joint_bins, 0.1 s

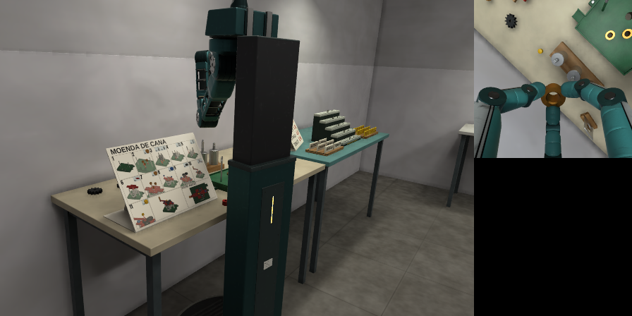R joints 24 42 127 -41 -113 -167, 448 -268 379, 16 -28 -95, -29 90 -32, 22, tips 0 -19 151, 17 10 151, -17 10 151. Torso joints 720. Base. Camera -889 884 576, 69 -68 -27, -69 -72 4

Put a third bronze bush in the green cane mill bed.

132 118 132 131 129 131 13 128 128 128 128 128 128 128 128 128 128 128 128 128
